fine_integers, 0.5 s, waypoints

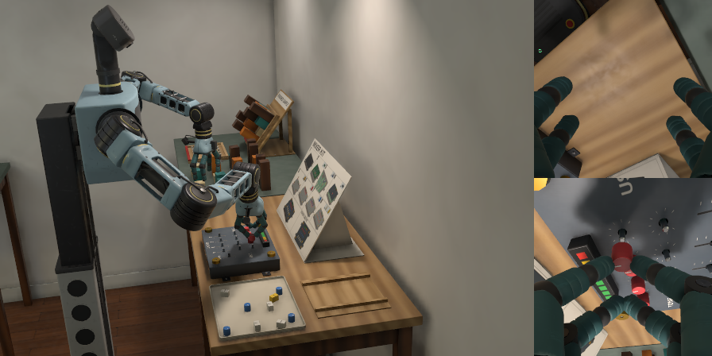R 427 -72 96, 9 33 -94, -97 26 0, 11, tips 19 -14 130, 19 13 130, -19 7 128, -19 -5 128. L 329 333 156, 0 0 -100, 60 80 0, 80, tips 19 48 131, 19 -48 131, -19 -47 131, -19 47 131. Base. Camera 181 -1826 902, 16 93 -34, 98 -18 -4
42651,-7187,9635,-17323,22635,3089,1113,1856,-1400,13003,1857,1333,13039,-1857,658,12805,-1857,-527,12787,32900,33296,15583,9851,29799,-38,8015,1872,4805,13110,1857,-4831,13114,-1857,-4743,13105,-1857,4745,13111,0,0,0

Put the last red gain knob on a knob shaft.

42651,-7187,8635,-17338,22624,3082,0,1856,-457,12636,1857,-137,12392,-1857,-85,12481,-1857,188,12427,32927,33270,15596,9997,29645,-15,7966,1870,4827,13108,1857,-4803,13072,-1857,-4781,13101,-1857,4783,13108,8,-8,-1
